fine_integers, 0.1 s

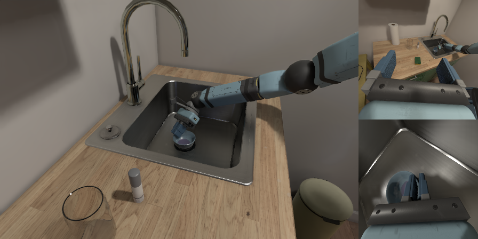R 369 -836 782, 76 29 -58, 18 -96 -24, 8. L 466 62 1343, 32 -94 -15, -95 -32 -2, 94. Camera 658 -214 1361, -35 -72 -60, -90 43 0
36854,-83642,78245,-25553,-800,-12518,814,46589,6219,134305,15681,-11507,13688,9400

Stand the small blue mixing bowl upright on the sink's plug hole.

36855,-83641,78151,-25612,-818,-12460,3014,46651,6044,134320,15695,-11517,13678,9400
